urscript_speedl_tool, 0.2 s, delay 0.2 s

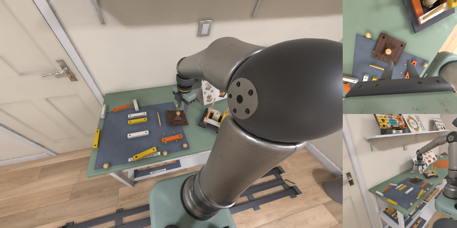R 60 440 425, 1 100 0, 63 -1 -78, 37. Base. Camera 588, 0 75 66, 100 0 0

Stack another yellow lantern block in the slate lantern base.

speedl(in_tool([-0.212, -0.156, 0.058, 0.00, 0.00, 0.43]), a=5)
rq_move(169)
set_base([0.000, 0.000, 0.00])
